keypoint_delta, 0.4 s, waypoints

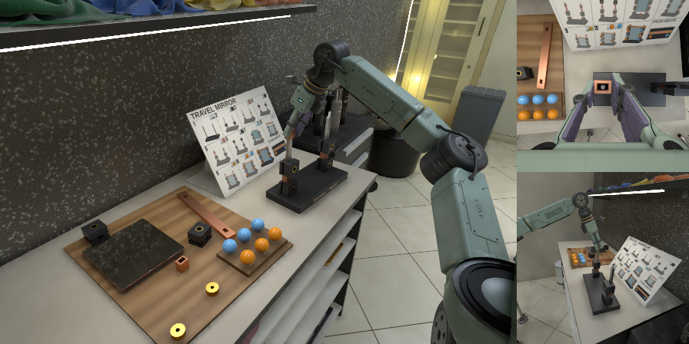R 102 374 896, -31 91 28, 67 0 75, 25. Base. Camera 625, 1 50 87, 100 -1 0

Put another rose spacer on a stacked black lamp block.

R501552500507499509491499491 B500500500
